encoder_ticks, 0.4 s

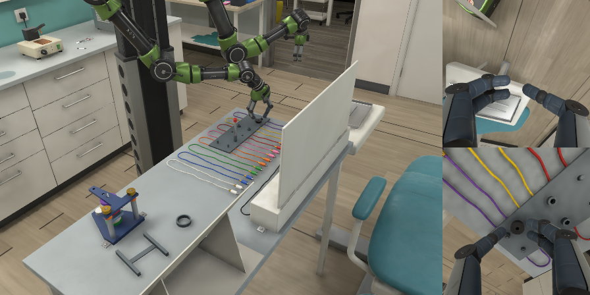R joints -66 26 61 7 -47 168, 317 341 47, 0 0 -100, -26 -97 0, 33, tips 0 -26 145, 12 25 147, -12 25 146. L joints 74 13 103 -30 -89 -134, 163 709 181, 0 0 -100, -60 80 -1, 17, tips 0 18 130, 12 -17 131, -12 -16 130. Torso joints 756. Base. Camera 1532 -634 909, -71 44 -55, 55 84 -3
1294,2343,2741,2130,1508,3961,33,0,-26,145,12,25,147,-12,25,146,2891,2197,3215,1701,1035,522,17,0,18,130,12,-17,131,-12,-16,130,756,0,0,2048

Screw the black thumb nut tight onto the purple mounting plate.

1295,2345,2736,2132,1513,3958,33,0,-25,145,12,25,147,-12,24,146,2891,2198,3215,1701,1035,522,17,0,17,130,12,-18,131,-12,-16,130,756,0,0,2048
